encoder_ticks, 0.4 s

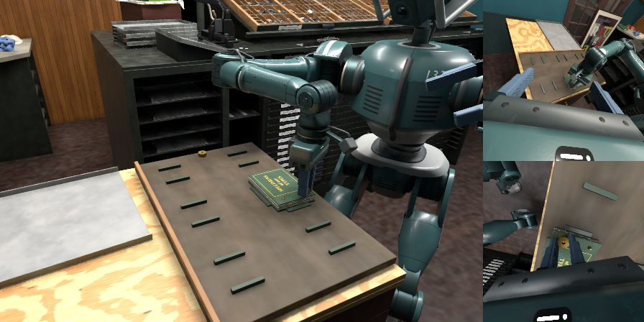R joints 97 36 -91 110 -85 90 -17, 413 -114 83, 1 0 -100, 100 2 1, 21. L joints 68 45 -25 116 -82 76 8, 438 106 336, 37 -83 -42, -88 -45 13, 110. Torso joints 254. Base. Camera 1039 117 490, -74 -48 -47, -55 84 2
3147,2463,1007,3305,1085,3074,1851,21,2823,2557,1766,3367,1116,2909,2135,110,254,0,0,2048

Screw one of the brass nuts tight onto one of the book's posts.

3155,2465,994,3306,1091,3063,2475,15,2821,2558,1766,3369,1115,2908,2134,110,255,0,0,2048
